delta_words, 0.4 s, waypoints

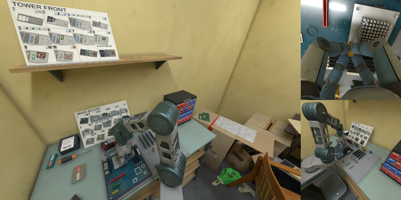R -162 656 395, 0 100 0, 9 0 100, 9, tips 0 -14 156, 14 0 156, 0 14 157, -14 0 157. Base. Camera 739, 0 48 88, 100 0 0

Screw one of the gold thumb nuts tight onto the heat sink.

R up 2 cw 1 open 4t500497500i503500500m500503500r497500500 B500500500
